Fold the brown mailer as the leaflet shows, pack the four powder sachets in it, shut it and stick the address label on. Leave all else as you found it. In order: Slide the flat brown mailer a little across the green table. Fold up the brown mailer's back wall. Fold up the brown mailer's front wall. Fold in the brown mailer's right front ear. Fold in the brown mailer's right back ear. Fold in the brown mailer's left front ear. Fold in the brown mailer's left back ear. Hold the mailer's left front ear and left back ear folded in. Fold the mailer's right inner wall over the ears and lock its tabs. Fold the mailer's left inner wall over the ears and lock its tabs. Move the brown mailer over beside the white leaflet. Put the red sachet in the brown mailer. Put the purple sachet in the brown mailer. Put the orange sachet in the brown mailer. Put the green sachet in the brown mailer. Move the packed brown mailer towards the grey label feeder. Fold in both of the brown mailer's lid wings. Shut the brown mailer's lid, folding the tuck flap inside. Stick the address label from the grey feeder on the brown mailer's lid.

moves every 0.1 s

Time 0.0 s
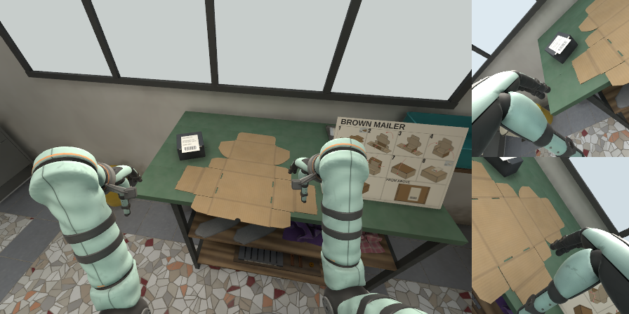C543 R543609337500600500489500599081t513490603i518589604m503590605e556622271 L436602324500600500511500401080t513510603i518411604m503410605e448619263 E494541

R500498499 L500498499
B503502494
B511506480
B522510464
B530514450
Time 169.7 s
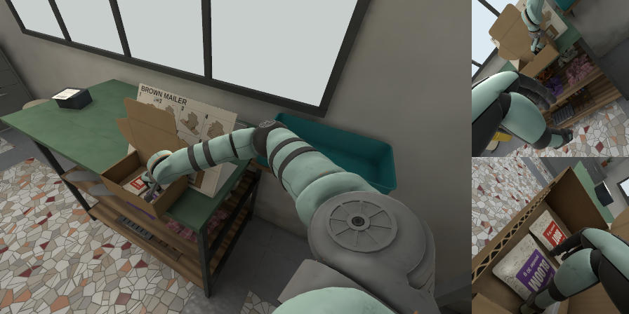C542 R439641360505599510417498556051t513495605i513579607m505538553e526570344 L404603239503600508473509404039t513487604i518435605m503434605e403596151 E455538

Rt500497499
hold
Rt500498499i500503499m500500503
Rt500498500i500504499m500500504
Rt500498500i500505499m500500505
Rm500500504
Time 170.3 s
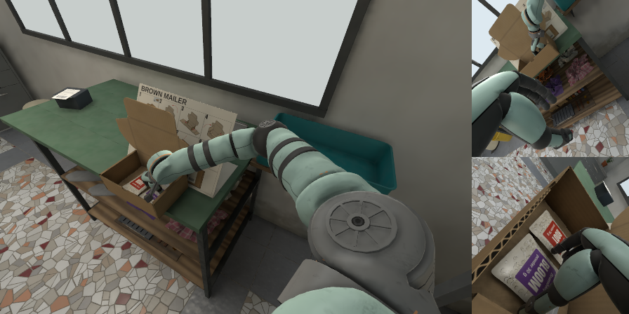C542 R439641360505599510417498556058t513490603i513585605m505536559e526570344 L404603239503600508473509404039t513487604i518435605m503434605e403596151 E455538

Rt500499500i500503499
Ri500503499
Rm500500501
hold
R501497499
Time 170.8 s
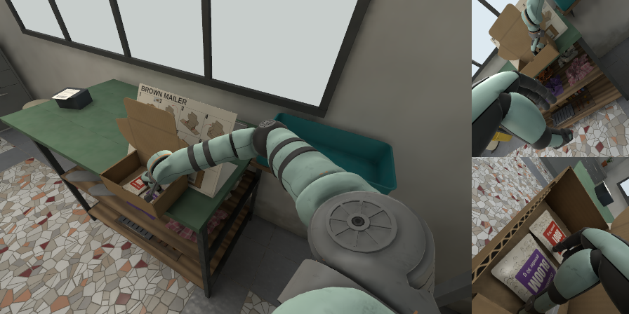C542 R439641360505599510417498556060t512489603i513588604m505536562e526570344 L404603239503600508473509404039t513487604i518435605m503434605e403596151 E455538

R501487499
R502469499e502480505
R503456498e505470507
R504449497e507470505
R505447494
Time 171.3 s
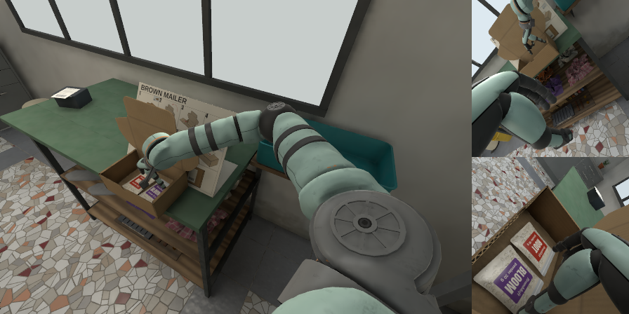C542 R440626359504599510417498556061t512489603i513589604m505536562e529558347 L404602239503600508473509404039t513487604i518435605m503434605e403596151 E455538

R506447489
R510449486500500501500
R515450486500500502500
R522452488499501502500
R527454489499500502500
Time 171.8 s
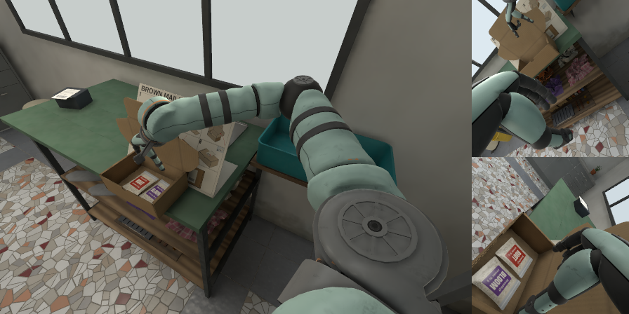C542 R445599353502599511417495556061t512489603i513589604m505536562e539544347 L404603239503600508473509404039t513487604i518435605m503434605e403596151 E455538

R530455490499500503500
R530454490500500503500
R531457493500500502500
R532462499499501503500
R533468511499501504500
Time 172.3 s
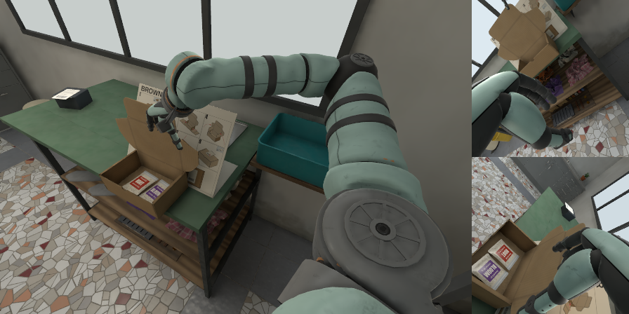C542 R460575349496599511418490556061t512489603i513589604m505536562e558532342 L403603239503600508473509404039t513487604i518435605m503434605e403596151 E455538

R535477526499500504500
R536483535500500505500
R537484537500500505500
R529487528500501504500
R514493512
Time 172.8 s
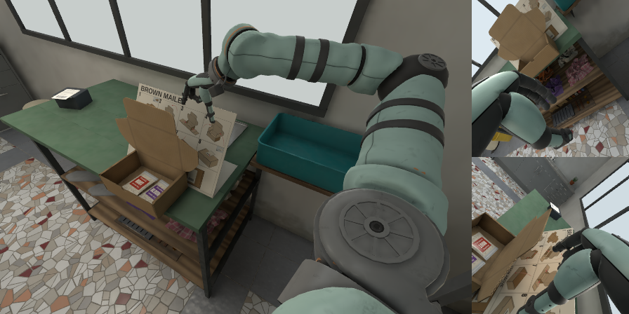C542 R480564366486598510420483557061t512489603i513589604m505536562e577529332 L403602239502600508473509404039t513487604i518435605m503434605e403596151 E455538

hold
R499499499
hold
B500498501
B501490505
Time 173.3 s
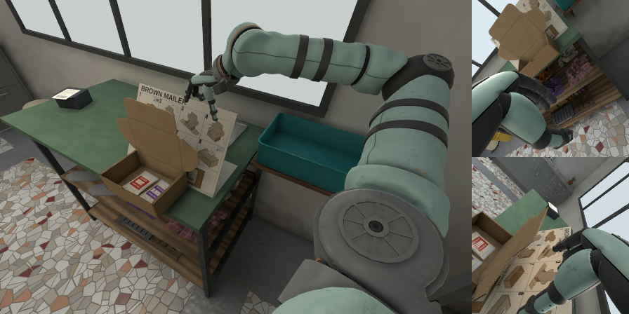C542 R481564366486598510420483557061t512489603i513589604m505536562e578529332 L403603239503600508473509404039t513487604i518435605m503434605e403596151 E455538

B503480511
B505469516
B506460521
B507452525
B508445528
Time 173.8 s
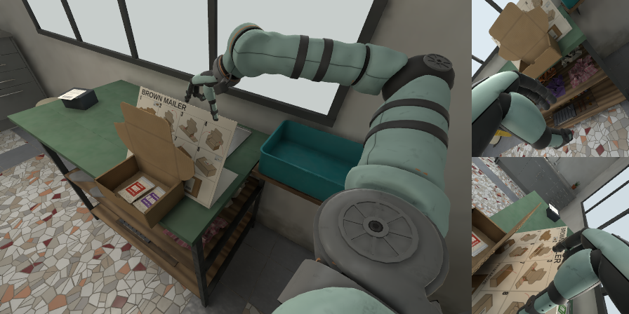C542 R481564367486598510420483557061t512489603i513589604m505536562e578529333 L404603240503600508473509404039t513487604i518435605m503434605e403596152 E455538

B509440531
B510437533
B510435534
B510436534
B510438533
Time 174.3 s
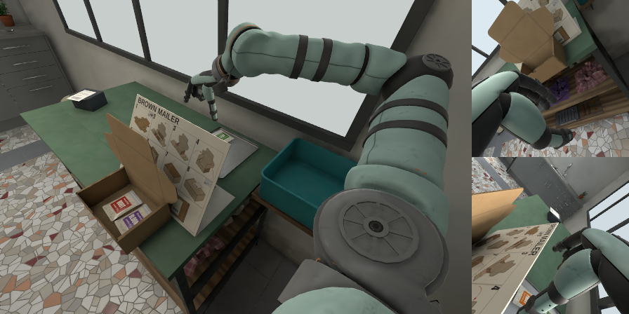C542 R480564367486598510420483557061t512489603i513589604m505536562e577529332 L403602239502600508473509404039t513487604i518435605m503434605e402596151 E455538

B509442530
B508448527
B507455523
B505463519
B504473514
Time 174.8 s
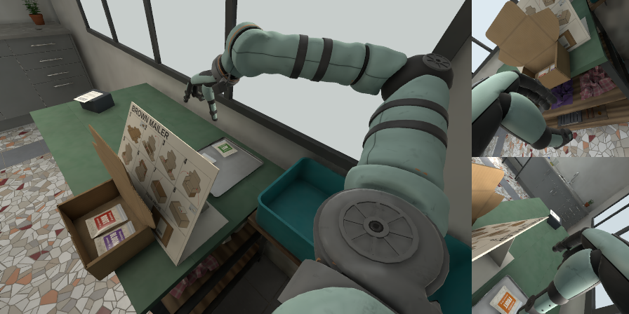C542 R480564366486598510420483557061t512489603i513589604m505536562e577529331 L403602238502600508473508404039t513487604i518435605m503434605e402596150 E455538

B502484509
hold
hold
hold
hold
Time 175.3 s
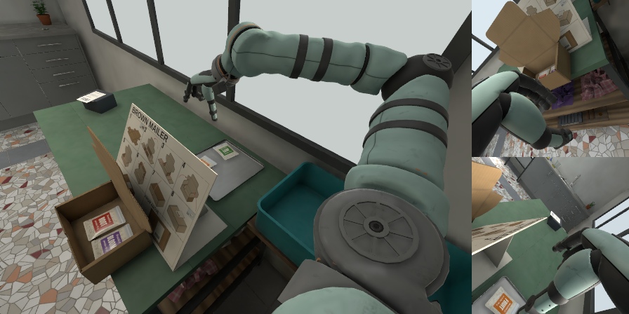C542 R480563366486598510420482557061t512489603i513589604m505536562e578529332 L403603239503600508473509404039t513487604i518435605m503434605e403596151 E455538

hold
hold
hold
hold
hold
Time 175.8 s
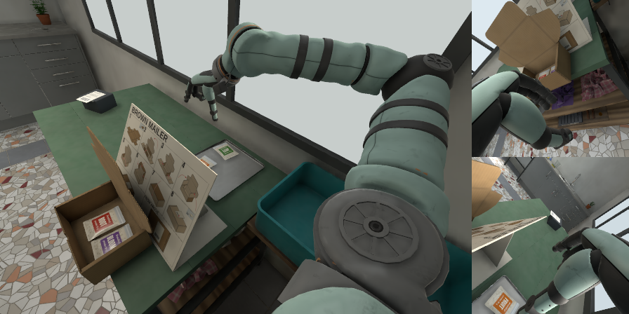C542 R481564366486598510420483557061t512489603i513589604m505536562e578529332 L403602239502600508473509404039t513487604i518435605m503434605e403596151 E455538

R504512514499501499500
R508527531498501498500
R509532537498502497500
R508533536498502497500
R505534531498502497500
